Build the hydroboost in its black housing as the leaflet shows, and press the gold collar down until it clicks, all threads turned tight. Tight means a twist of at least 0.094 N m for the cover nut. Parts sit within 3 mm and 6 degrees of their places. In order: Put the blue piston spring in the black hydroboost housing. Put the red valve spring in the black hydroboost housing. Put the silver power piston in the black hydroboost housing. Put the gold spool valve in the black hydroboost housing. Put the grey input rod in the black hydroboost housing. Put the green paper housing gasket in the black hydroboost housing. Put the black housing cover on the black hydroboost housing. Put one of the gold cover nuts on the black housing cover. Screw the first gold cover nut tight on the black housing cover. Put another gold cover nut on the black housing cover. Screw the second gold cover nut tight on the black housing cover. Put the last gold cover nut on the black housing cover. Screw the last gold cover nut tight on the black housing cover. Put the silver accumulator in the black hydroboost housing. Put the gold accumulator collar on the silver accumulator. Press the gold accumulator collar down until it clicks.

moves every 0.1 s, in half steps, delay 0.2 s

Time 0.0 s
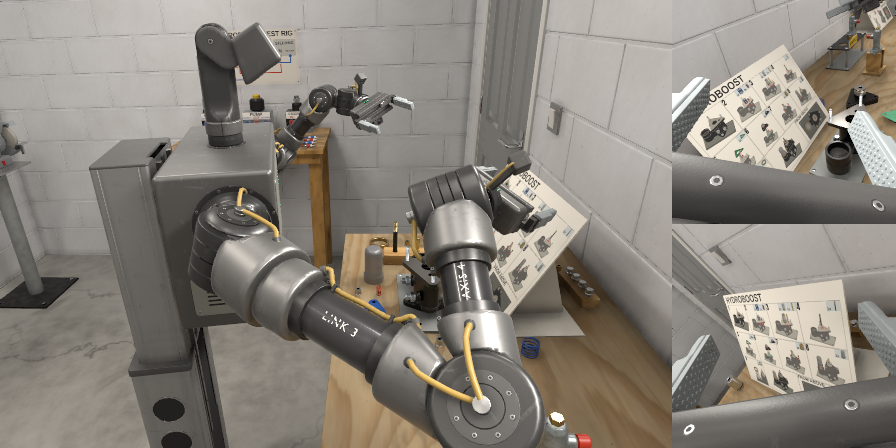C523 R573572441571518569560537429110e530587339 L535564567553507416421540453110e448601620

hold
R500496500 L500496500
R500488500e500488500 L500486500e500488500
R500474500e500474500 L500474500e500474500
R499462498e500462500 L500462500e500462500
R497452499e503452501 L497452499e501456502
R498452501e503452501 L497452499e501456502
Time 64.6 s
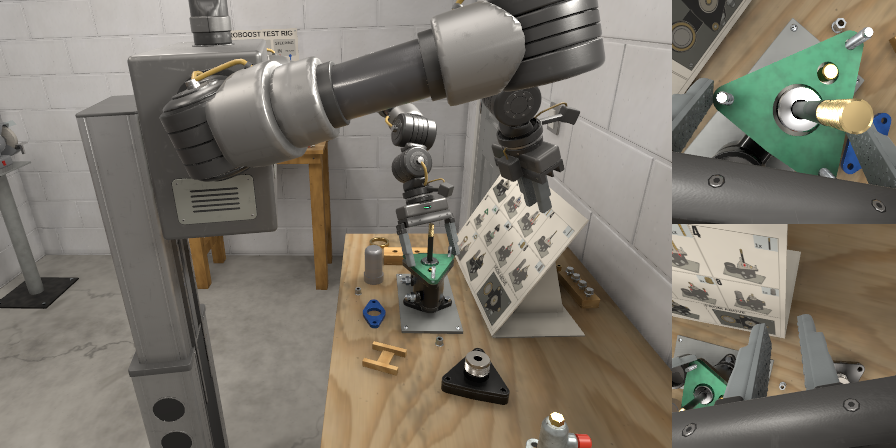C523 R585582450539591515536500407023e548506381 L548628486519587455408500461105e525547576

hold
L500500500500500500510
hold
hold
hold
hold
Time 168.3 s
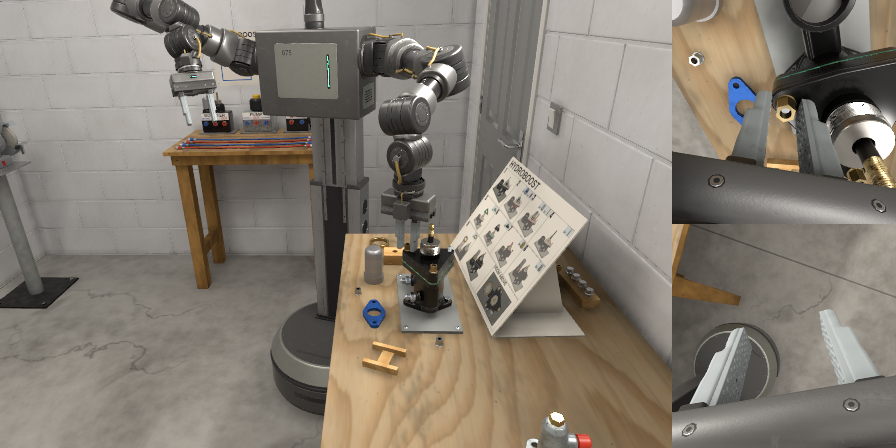C523 R407564571520590462411500453056e349488638 L534623493500600500586500448021e561533543

hold
L498500501
hold
hold
hold
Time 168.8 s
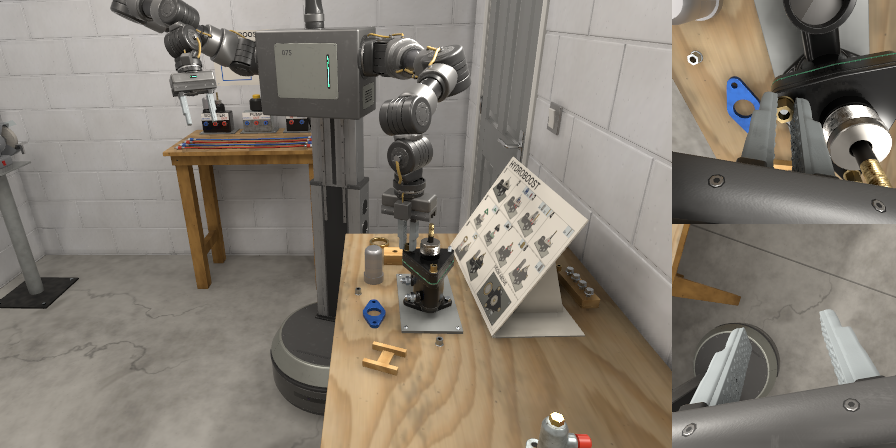C523 R407564571520590462411500453056e349488638 L534623493500600500586500449012e561533543

L498500501500526500500
L498500501500570500500e497482499
L498500501500604500500
L498500501500616500500
L498500501500616500500
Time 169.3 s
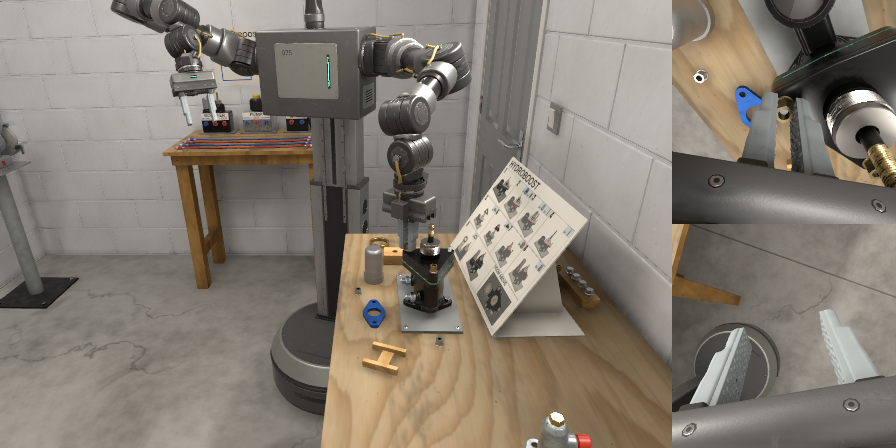C523 R407564571520590462412500453056e349488638 L534623493500600500566500424012e561532543

L498500501500616500500
L498500501500616500500
L498500501500616500500e500498500
L498500501502616499500
L498500501502614499500e495502498
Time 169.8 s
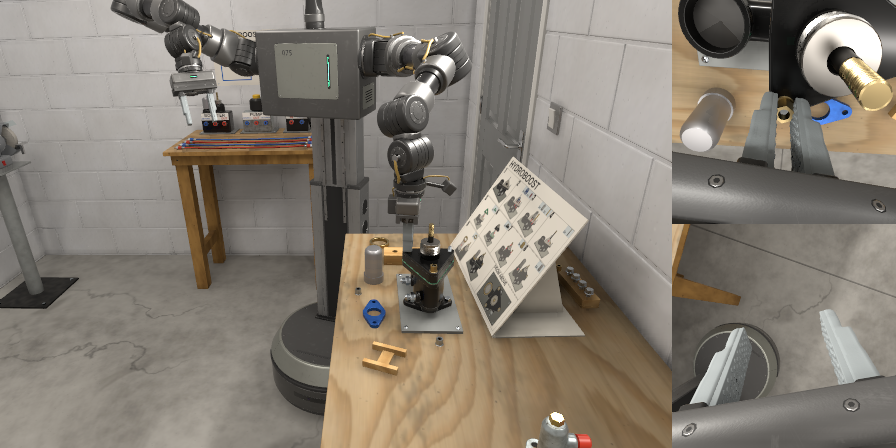C523 R407564571520590462411500453056e349488638 L534623493500600500467500406012e560527543

L498500501500614500500e500502500
L498500501500616500500e504508500
L498500501500616500500
L498500501500616500500e500500500
L498500501500616500500e500502500
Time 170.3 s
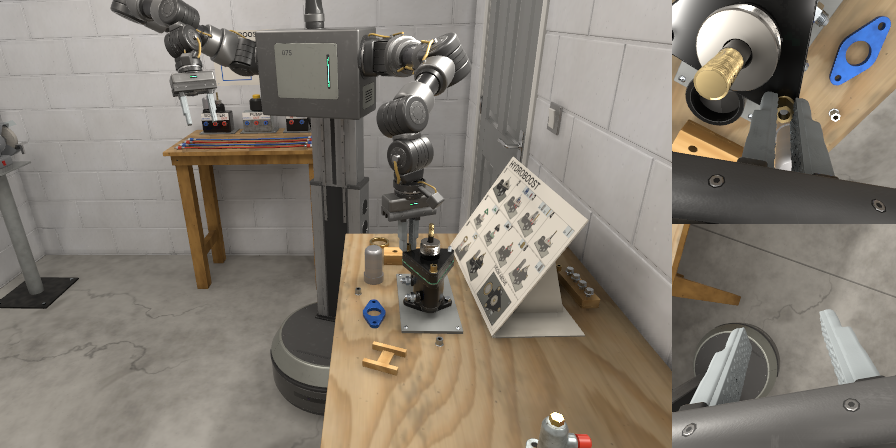C523 R407564571520590462412500453056e349488638 L534623493500600500402500481012e560528543

L498500501500614500500
L498500501500614500500e500498500
L498500501500616500500e504506500
L498500501500614500500e504506500
L498500501500616500500
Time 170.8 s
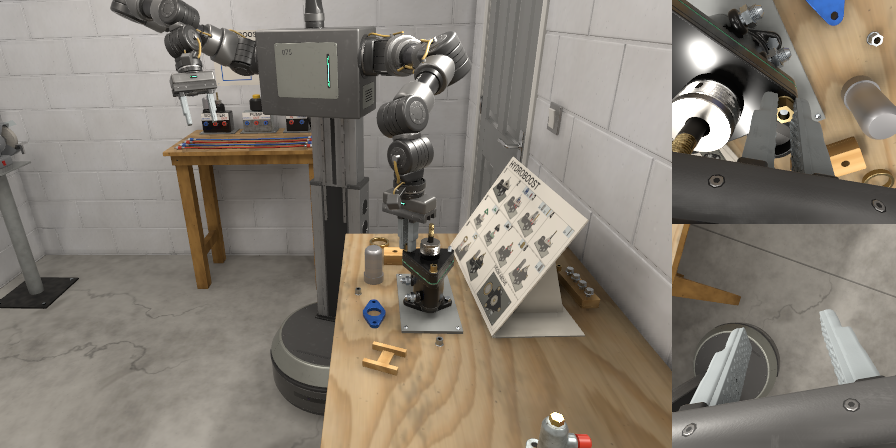C523 R407564571520590462412500453056e349488638 L534623493500600500435500576012e560527543

L498500501500592500500e496496500
L498500501500546500500
hold
hold
hold
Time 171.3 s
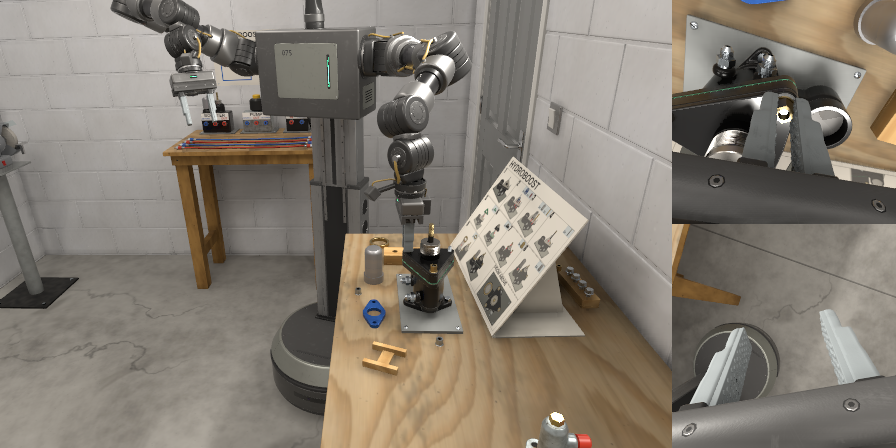C523 R407564571520590462411500453056e349488638 L534623493500600500502500600012e560527543

L498500501500500500510
L498500501500500500509
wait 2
L500500500499474498500
L502500499500430500500
L503500501500396500500
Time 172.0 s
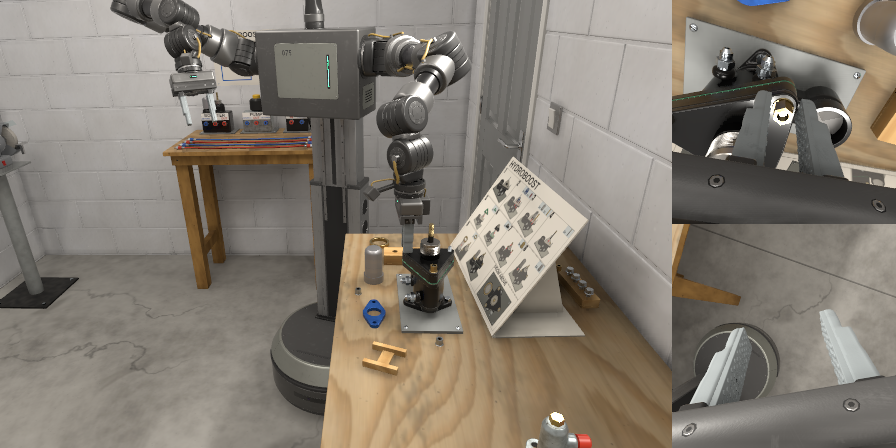C523 R407564571520590462411500453056e349488638 L534623493500600500502500600021e560527543

L503500501500384500500
L500500500500384500500
L500500500500386500500
L500498500500386500500e501508502
L501500502500386500500e501500502
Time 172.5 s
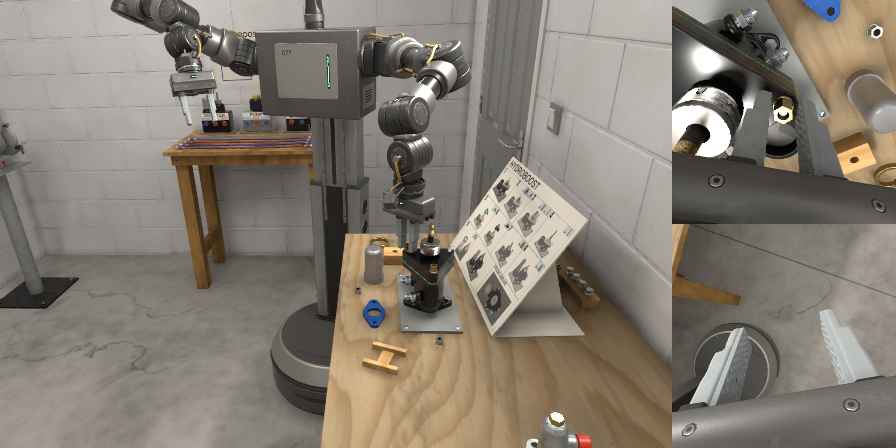C523 R407564571520590462411500453056e349488638 L534623493500600500426500567021e561532543

L498498501500386500500e498498501
L498500501500386500500e498500501
L500500500500384500500
L500500500500384500500e500498500
L500498500500384500500
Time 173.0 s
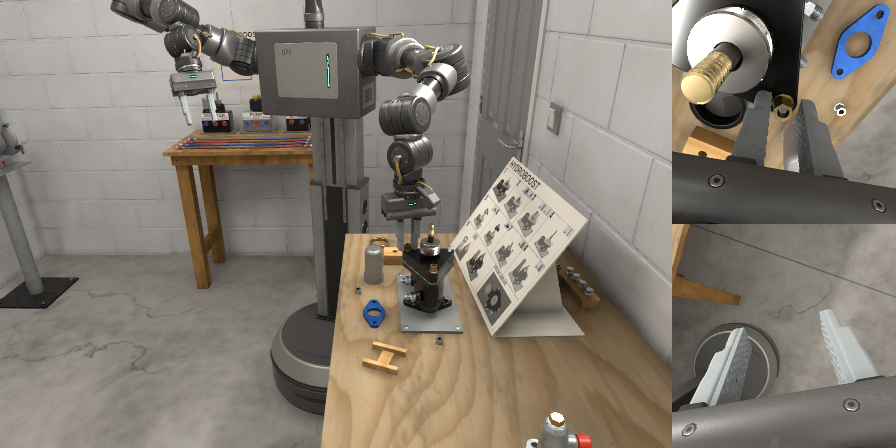C523 R407564571520590462412500453056e349488638 L534623493500600500405500470021e561533543

L500498500500386500500e500500500
L501500502500384500500e502500499
L500500500500384500500e499498498
L500500500500384500500e499498498
L500500500500384500500e499498503
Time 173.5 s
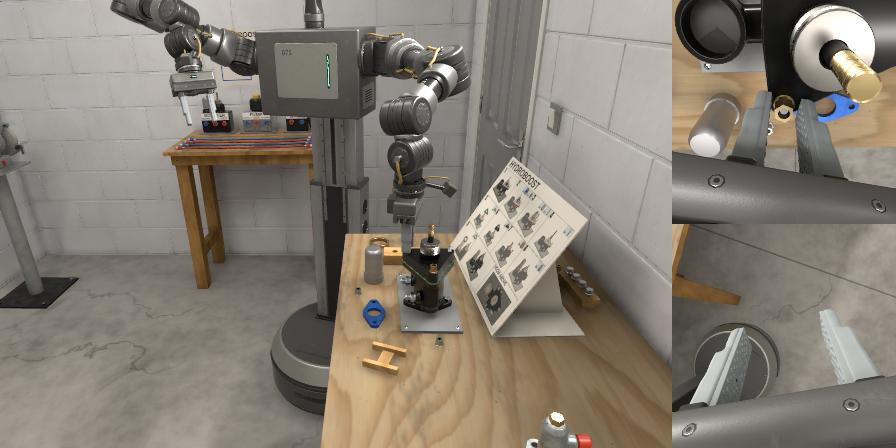C523 R407564571520590462412500453056e349488638 L534623493500600500478500402021e561533543

L500500500500384500500e499498498
L500500500500386500500e498498501
L498498501500410500500
L498498501500454500500
L501500502
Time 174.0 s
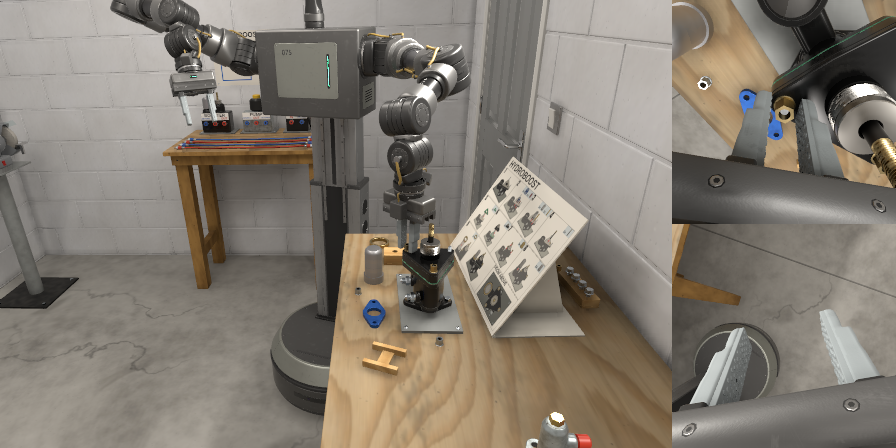C523 R407564571520590462411500453056e349488638 L534623493500600500574500433021e561533543

hold
L501500502500502500479
L500500500
hold
L498500501500500500500
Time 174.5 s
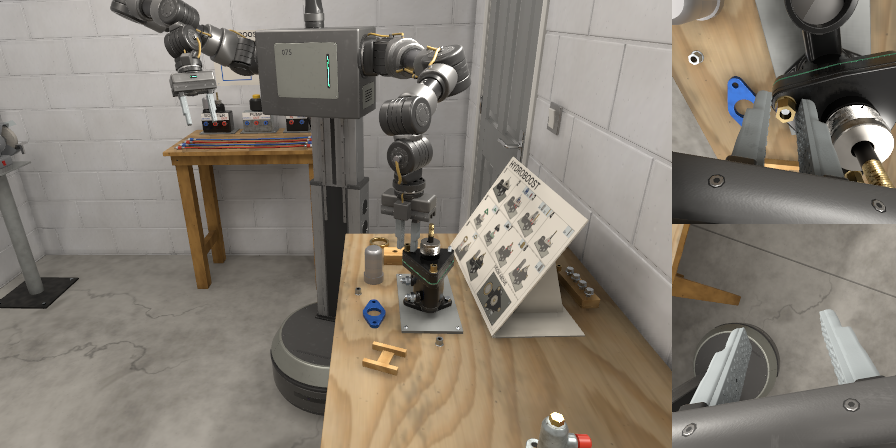C523 R407564571520590462412500453056e349488638 L534623493500600500586500449020e561533543

L498500501500524500500
L498500501500570500500
L498500501500602500500e496476497
L498500501500614500500
L498500501500616500500
